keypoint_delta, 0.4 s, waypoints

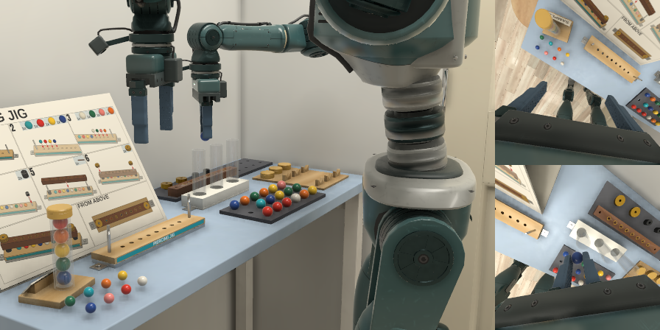R -91 257 1422, 0 100 -1, -20 1 98, 20. L -150 181 1029, 0 100 0, 20 0 98, 110. Base. Camera 431, 0 23 97, 100 0 0

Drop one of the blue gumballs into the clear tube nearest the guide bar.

R483514511498500506499499498 L500500500 B500500500
